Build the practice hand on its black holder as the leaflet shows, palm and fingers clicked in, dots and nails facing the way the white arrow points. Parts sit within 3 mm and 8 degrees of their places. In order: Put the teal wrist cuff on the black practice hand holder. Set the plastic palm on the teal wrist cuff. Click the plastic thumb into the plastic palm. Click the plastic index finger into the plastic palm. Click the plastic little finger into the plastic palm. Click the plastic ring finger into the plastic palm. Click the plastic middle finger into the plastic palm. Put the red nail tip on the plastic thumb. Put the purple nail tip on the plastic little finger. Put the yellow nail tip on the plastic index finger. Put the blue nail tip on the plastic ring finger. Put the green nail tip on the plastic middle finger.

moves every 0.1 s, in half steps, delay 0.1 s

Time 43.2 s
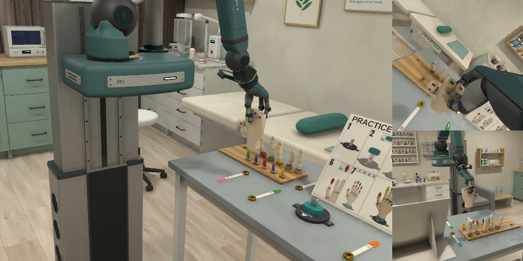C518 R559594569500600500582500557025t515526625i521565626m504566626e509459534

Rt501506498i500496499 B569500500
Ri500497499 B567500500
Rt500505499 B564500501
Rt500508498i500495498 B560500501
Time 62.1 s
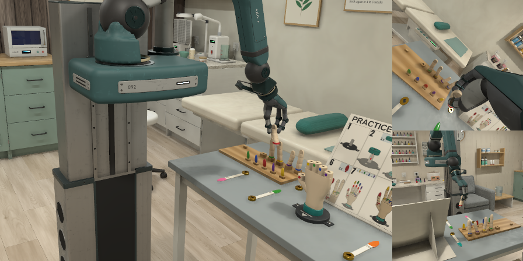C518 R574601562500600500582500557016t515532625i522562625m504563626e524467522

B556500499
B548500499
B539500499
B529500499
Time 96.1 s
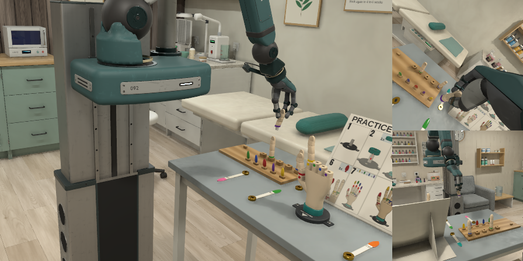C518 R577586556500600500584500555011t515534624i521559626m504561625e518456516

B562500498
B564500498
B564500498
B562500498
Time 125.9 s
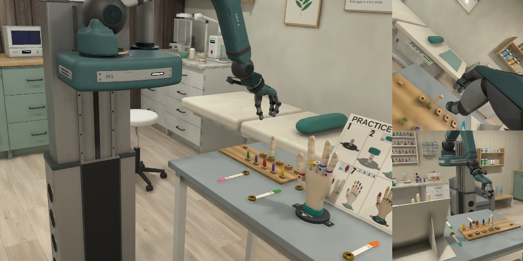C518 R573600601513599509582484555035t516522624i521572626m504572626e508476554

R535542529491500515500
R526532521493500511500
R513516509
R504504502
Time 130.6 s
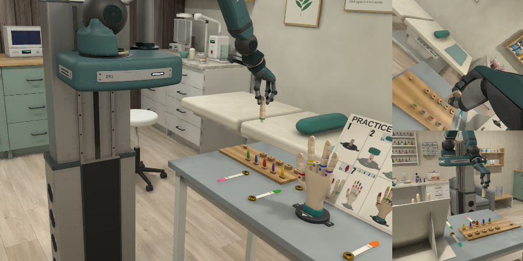C518 R564583595501600500583499555012t515533624i520560626m503559625e500458547

R470496479
R491500493
hold
hold
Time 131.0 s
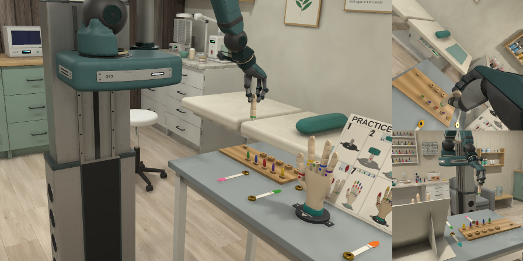C518 R557581590500600500583500555012t515533624i520560626m503559625e496453545

hold
B506500500
B516500500
B527500500
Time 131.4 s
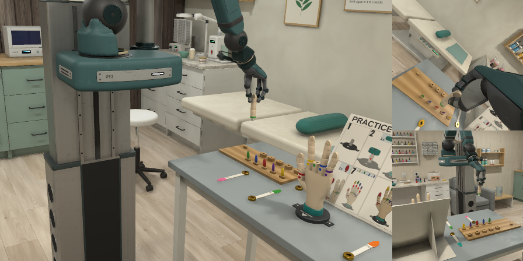C518 R557581589500600500583500555012t515533624i520560626m503559625e497453544

B537500500
B546500501
B554500501
B560500501
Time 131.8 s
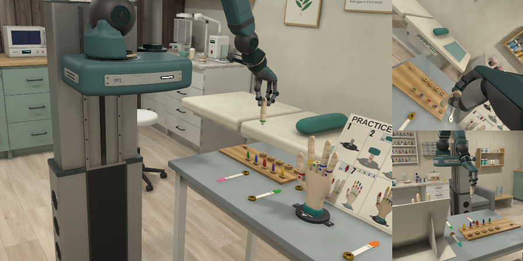C518 R566581576500600500583500555012t515533624i520560626m503559625e505453532

B564500500
B567500500
B567500501
B565500501
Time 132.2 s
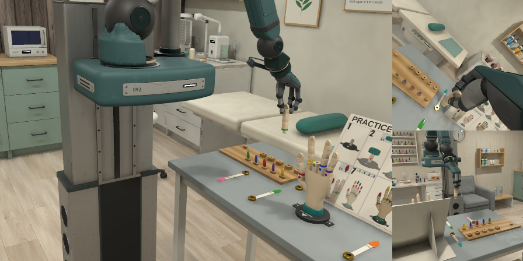C518 R581581553500600500583500555012t515533624i520560626m503559625e520453509

B560500501
B554500500
B547500500
B539500500
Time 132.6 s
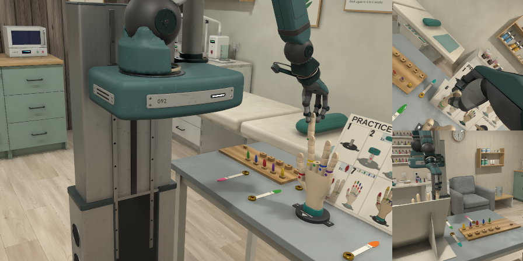C518 R595581531500600500583500556012t515533624i520560626m503559625e534453487

B528500501
B517500500
hold
hold
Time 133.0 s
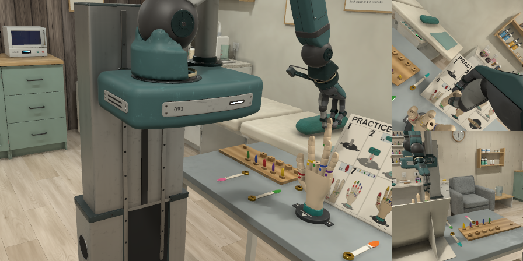C518 R602581521500600500583500556012t515533624i520560626m503559625e542453476

hold
hold
hold
hold
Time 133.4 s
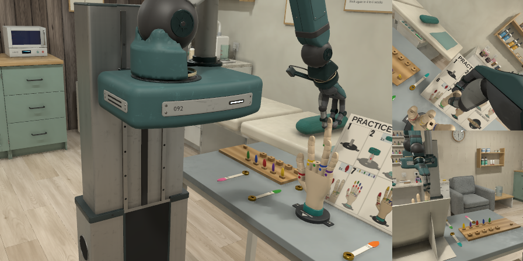C518 R602581521500600500583500556012t515533624i520560626m503559625e542453476

hold
hold
hold
hold
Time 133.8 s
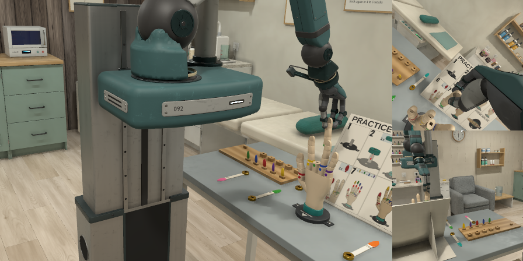C518 R602581521500600500583500556012t515533624i520560626m503559625e542453476

hold
hold
R485502487
R472506473498498500500
R467506469498498498500
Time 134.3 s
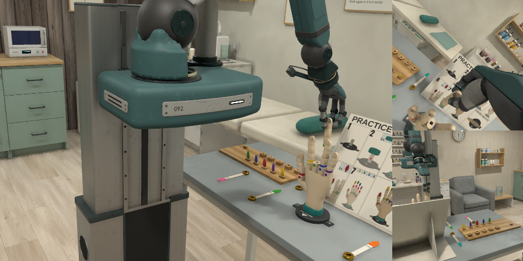C518 R601581520500600500583500556012t515533624i520560626m503559625e541453476

R469506471
R476512478
R483518486
R493520493498498500500
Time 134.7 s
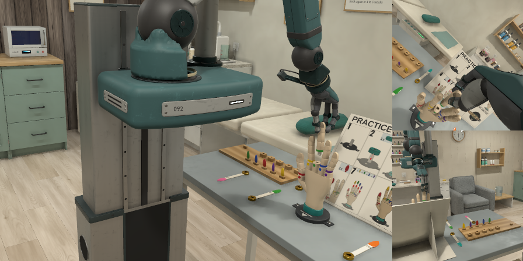C518 R595583514501600499583500556012t515533624i520560626m503559625e540451474

R498520498
R500518500500500500500
R500516500
R500510500
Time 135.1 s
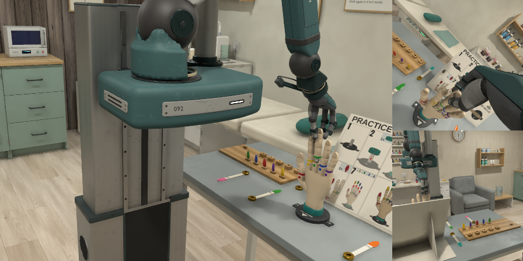C518 R594588513501600498582500557012t515533624i520560626m503559625e542454476

hold
hold
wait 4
Ri501493498m501498500
Rt501517494i500488495m501495498
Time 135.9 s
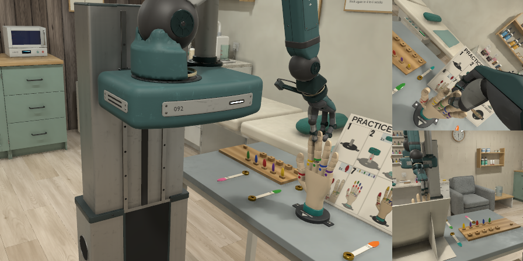C518 R594589513501600498582500557012t515533624i520560626m503559625e543455476

Rt502524491i499483494m501493497
Ri499484494
R500500498m501493497
R502502496500502500500t503523491
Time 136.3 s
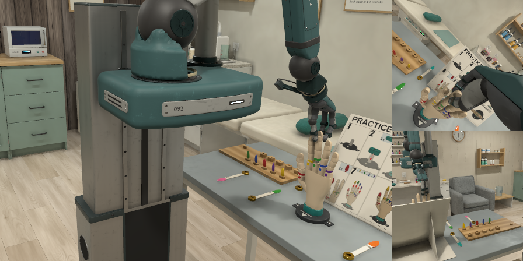C518 R594589513501600498582500557011t515534624i521560626m504559625e543455476

R503504494
R503504492
R503508494
R502514496
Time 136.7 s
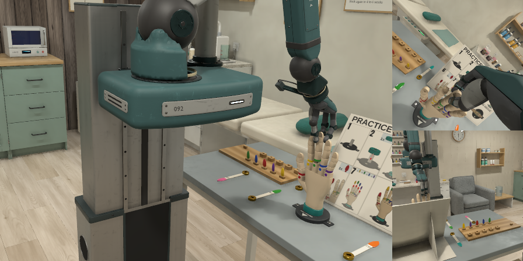C518 R594589512501600498583500556010t515534624i522560626m504559625e544455476

R500516498
R498520498
R500522498
hold
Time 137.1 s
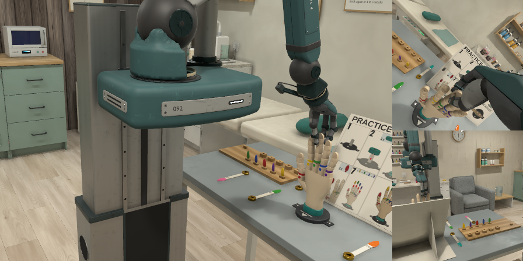C518 R595591512502600499583499556010t515534624i522559626m504559625e545457476

hold
R500510498
R498502498
R500496498
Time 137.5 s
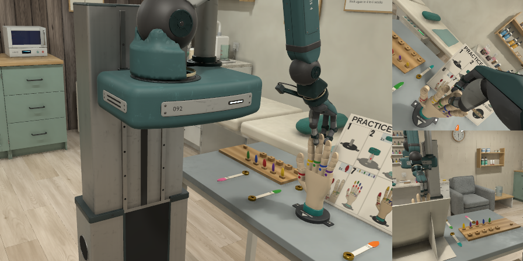C518 R595591512502600498583500556010t515534624i522559625m504559625e545457476

R500490498
R500490500
hold
hold
Rt501518494i499488495m500494497
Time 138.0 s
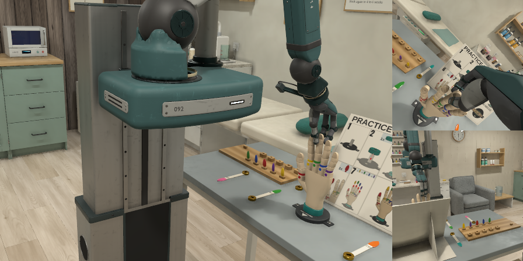C518 R594590512501600498583500556011t515533624i522559626m504559625e544456476

Rt500506498i500496498m500498499
Rt500499500i500501500m500501500
Rt500497500i500503500m500504500
Rt500496499i500505500m500506500
Rt500490499i500512500m500511500
Ri499510500
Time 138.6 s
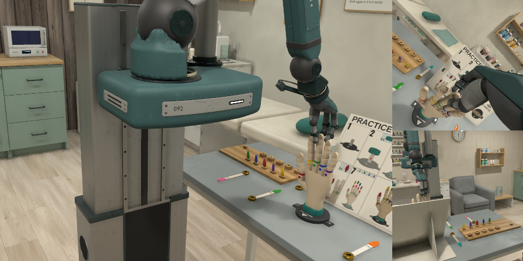C518 R595589512501600498583500556018t515529624i522562625m504563625e544455476

Rt500494500
R498500498t500499501
hold
hold
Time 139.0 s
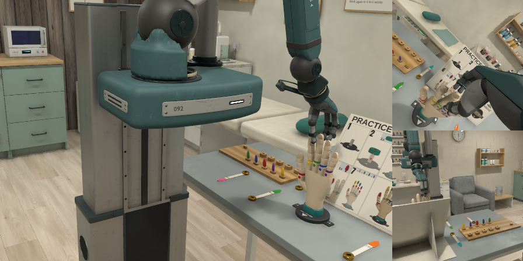C518 R595589512501600498583500556036t515521624i521572625m504571625e544455476

R500500500
R500496500
R500476500
R500454500
R502448504505500492500
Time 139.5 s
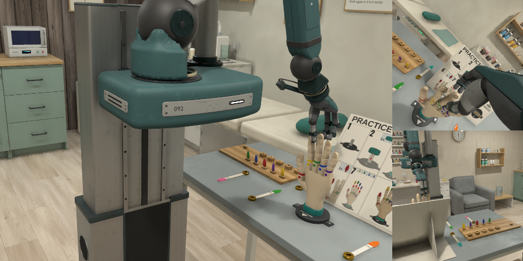C518 R595587512501600498583500556035t515522625i521572625m504571625e543454475

R505456507511502485500
R511472511516502481500
R513488513516500477500
R515492515519500474500
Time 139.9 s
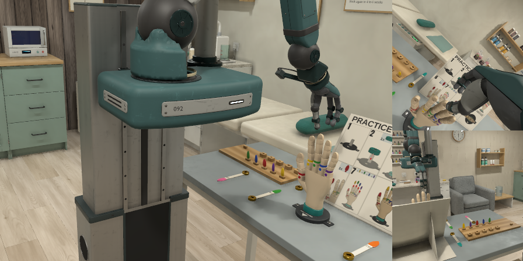C518 R596578513510599505583488555035t515522625i521572625m504571625e538449472

R513494515519500474500
R513494515518500476500
R513494513518500478500
R509496511514500481500
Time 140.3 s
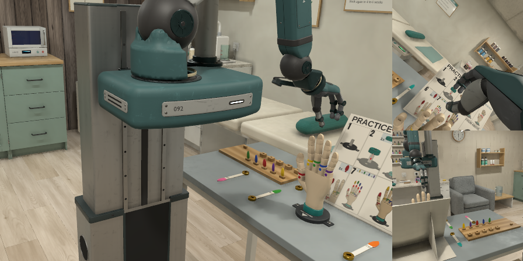C518 R600576517529594518578466552035t515522625i521572625m504571625e542453475

R505498509511500485500
hold
hold
R500500500
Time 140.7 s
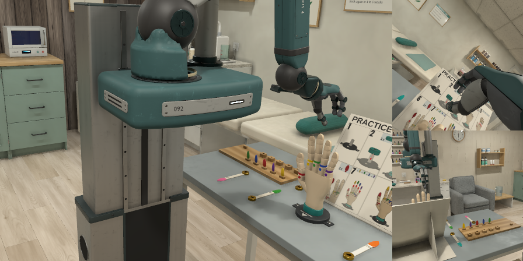C518 R602575519539589526574453548035t515522625i521572625m504571625e544456477

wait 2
R500500500t500496500i500505501m500496498
Rt500486501i498516502m501483487
Rt500475501i496523501m502474469
Rt500473498i495526497m502478461
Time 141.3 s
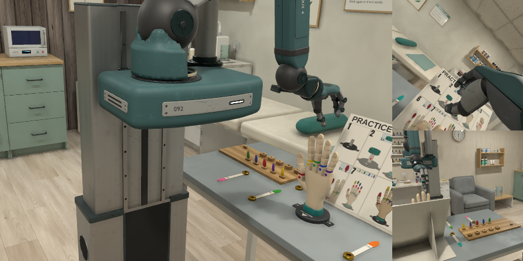C518 R602575519539589526574453548043t515513626i520583627m504559616e544457477

Rt500480497i496518496m501491469
Ri498509497m501498481
hold
Rm500500496
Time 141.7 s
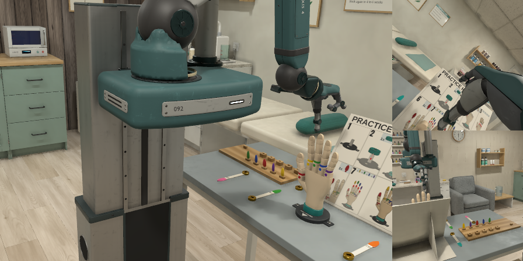C518 R602575519539589526574453548070t515489623i515605624m506544577e544457477

Rm500500498
hold
B494500500
B483500500
B471500500
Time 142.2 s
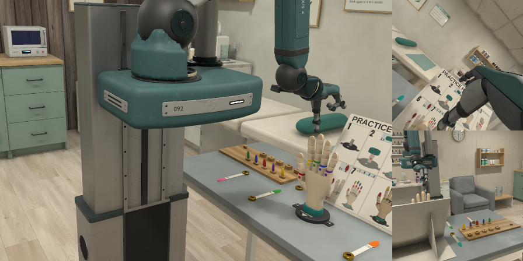C518 R602575520539589526574453548071t515488623i515605624m506543574e544457478

B461500500
B452500500
B444500499
B439500499
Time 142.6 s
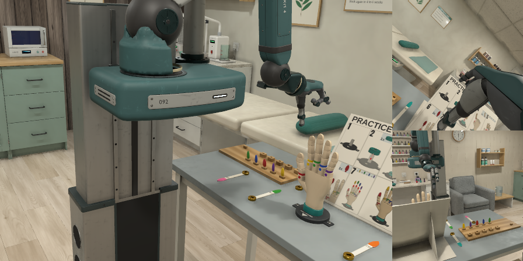C518 R593575534539589526574453548071t515488623i515605624m506543574e535457491

B435500499
B434500500
B436500500
B440500500
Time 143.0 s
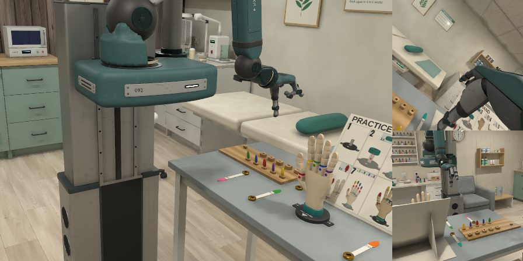C518 R578575557539589525574453548071t515488623i515605624m506543574e520457514

B446500500
B453500500
B462500500
B473500500
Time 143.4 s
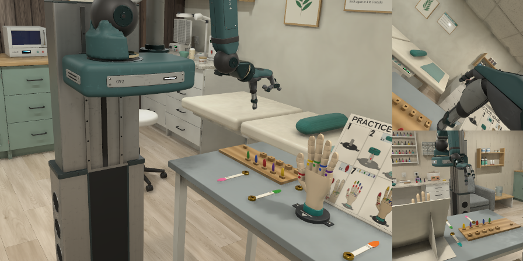C518 R565575577539589525574453548071t515488623i515605624m506543574e507457534

B485500500
hold
hold
hold
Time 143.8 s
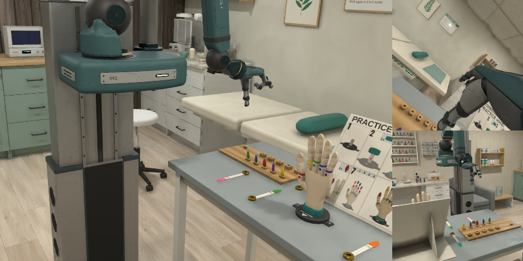C518 R560575583539589525574453548071t515488623i515605624m506543574e502457540

hold
hold
hold
hold
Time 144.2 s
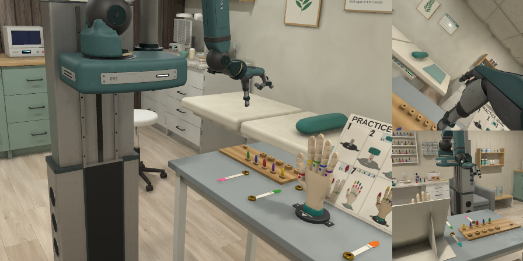C518 R560575583539589525574453548071t515488623i515605624m506543574e503457540

hold
R504516502495500508500t500512501i500485502
R508536503491500515500t500516501i500482502
R514550505486500521500t500514501i500485501
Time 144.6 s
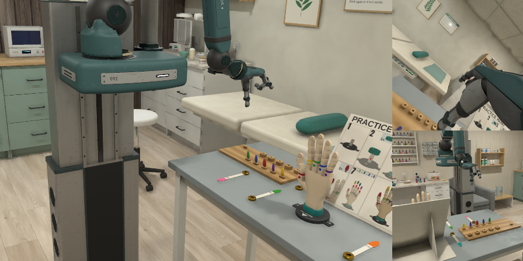C518 R561577583537590524575456549066t515491624i515601624m506543574e503457540

R516556505484500525500t500512500i500488500
R516558505481500526500t500513500i500488500
R514558505481500526500t500513500i500488500
R514560505483502527500t500511500i500488500
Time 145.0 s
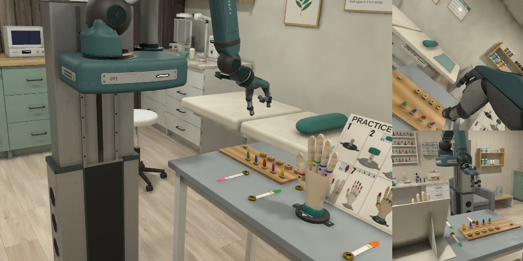C518 R563589584521597513581476553038t515509625i515581626m506543574e506462542

R516560505483502527500t500509500i500488500
R518560506483500527500t500509500i500489500
R516560505483500527500t500510500i500494500
R516560505483500527500t500501500
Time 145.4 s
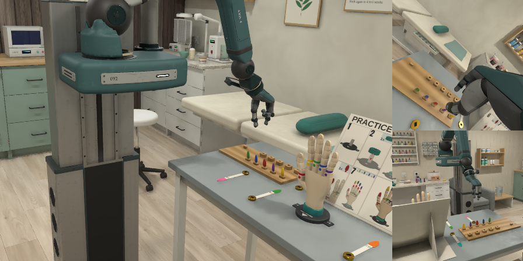C518 R566603584500600500584500554018t515522625i515566626m506543574e511471545

R516558505484500525500t501505499i501492498m500500499
R514550503486500521500t500505500i500498500m500501500
R510538503491500515500t500507499i500495499m500500499
R504518500495500508500t499503500i499503501m500500501
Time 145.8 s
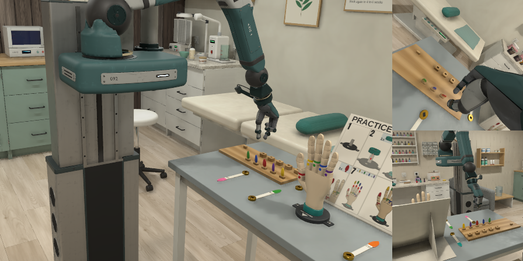C518 R568615585482598488582522552008t515529624i516560625m506544574e516483548

R500504500
Rt500499500
Ri500501500
hold
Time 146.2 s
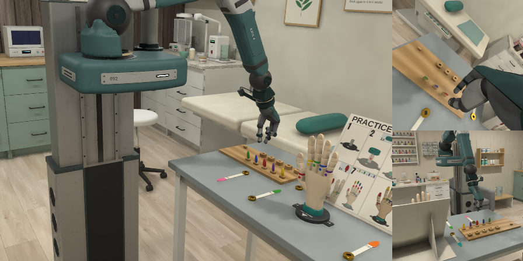C518 R569618585478597486582526552006t515531624i515562626m506544575e517486548

hold
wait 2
R508522501
R516544504
R520556506498498500500
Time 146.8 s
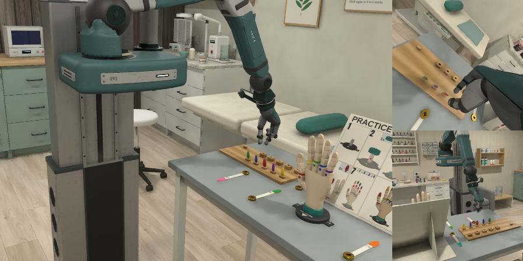C518 R570621585478597486582526552007t515531624i515562626m506544575e517488548

R520558506
R512552501
R504542500
R500536500
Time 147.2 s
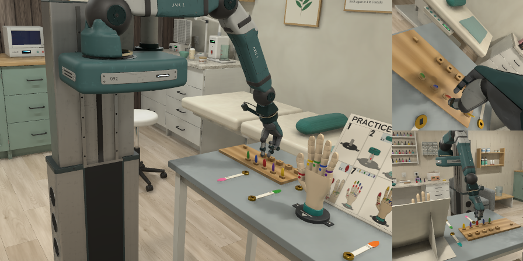C518 R573633586478596485581526552007t515531624i515562626m506544575e520501549

R500530500
R500516500
hold
R498500500
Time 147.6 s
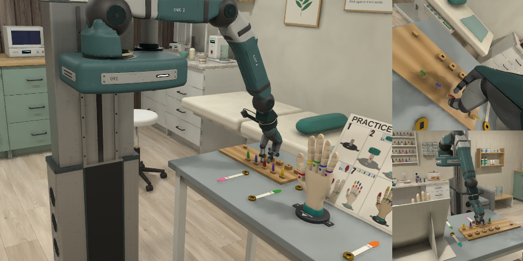C518 R573638586478597485581526552007t515531624i515562626m506544575e521507550

hold
R500500500t500504500i500495500
hold
Rt500504500i501494500
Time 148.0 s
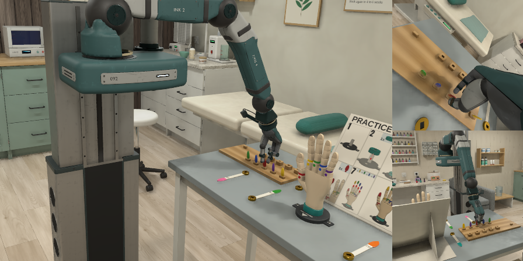C518 R573638586479597485581526552004t515533624i515560626m506544575e520507550

Rt500504500i501494500
Ri501494500
Rt500503500i501495499
Rt500504500i500497499
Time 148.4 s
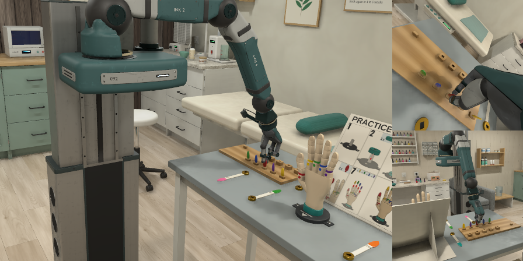C518 R573638586479597485581526552000t515537624i516554626m506544575e520507550

Rt500503499i500496498m500500499
Ri500495499m500500497
Rt500503499i501494499
Rm500500497
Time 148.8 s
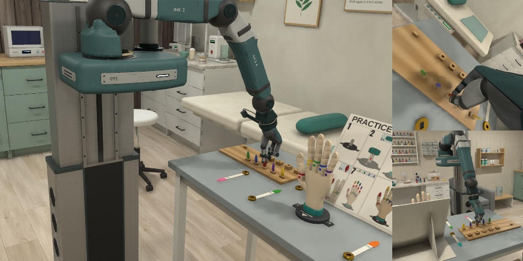C518 R573638586479597485581526552000t515537624i516553626m506544573e520507550

R500498500m500500497
R500486500500502500500t501504499m500500497
R498470498502504500500
R493448493502504496500
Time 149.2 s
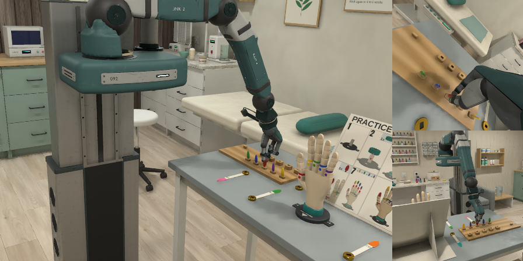C518 R573636587478597486582526552000t515537624i517552626m506544569e520506550

R487426491505502494500
R483410490505500492500
R481404490505500490500
R481402488507500491500
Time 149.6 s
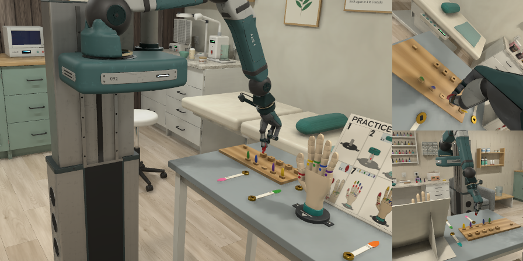C518 R571619585484598490583519552000t515537624i517552626m506544569e518490548

R479400488507500491500
R479400488505500490500
R479402488505500490500
R479404486505500490500
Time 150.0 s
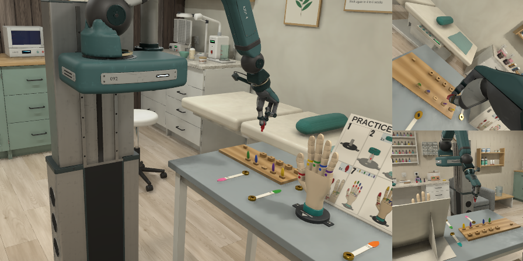C518 R567598582492600495585510552000t515537624i517552626m506544569e511469544

R475404486507500491500
R459416484507498489500
R443432483507496489500
R439460482505496492500
